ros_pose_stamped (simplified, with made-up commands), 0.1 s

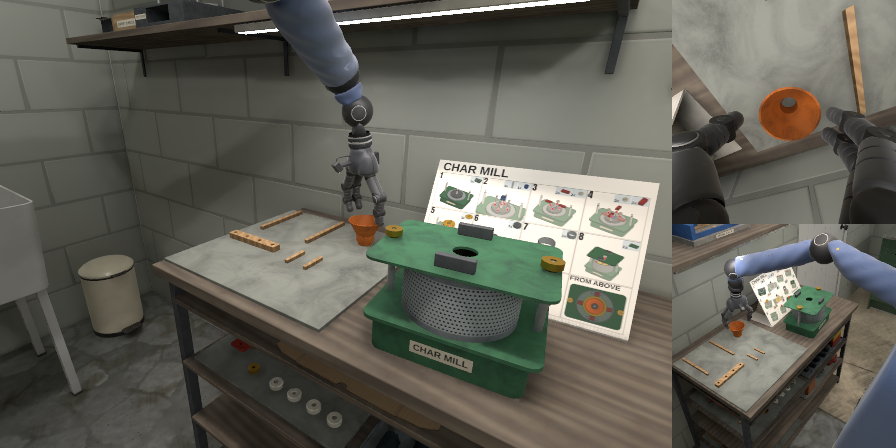R 1044 -77 113, 14 -3 -99, 24 97 1, 107, tips 0 -66 177, 15 64 178, -15 64 178. Base. Camera 351 -758 433, 61 71 -35, 76 -65 1
pose: {position: {x: 1.0440, y: -0.0773, z: 0.1130}, orientation: {x: 0.119, y: 0.990, z: -0.005, w: 0.069}}
gripper: {position: 0.1074}
thumb: {thumb_x: 0.0000, thumb_y: -0.0656, thumb_z: 0.1767}
index: {index_x: 0.0152, index_y: 0.0642, index_z: 0.1784}
middle: {middle_x: -0.0152, middle_y: 0.0643, middle_z: 0.1784}
base: {forward: 0.0000, left: 0.0000, turn_left: 0.000}

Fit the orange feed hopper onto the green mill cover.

pose: {position: {x: 1.0501, y: -0.0694, z: 0.1104}, orientation: {x: 0.109, y: 0.991, z: -0.005, w: 0.073}}
gripper: {position: 0.1078}
thumb: {thumb_x: 0.0000, thumb_y: -0.0661, thumb_z: 0.1769}
index: {index_x: 0.0152, index_y: 0.0649, index_z: 0.1782}
middle: {middle_x: -0.0152, middle_y: 0.0651, middle_z: 0.1782}
base: {forward: 0.0001, left: 0.0000, turn_left: 0.000}
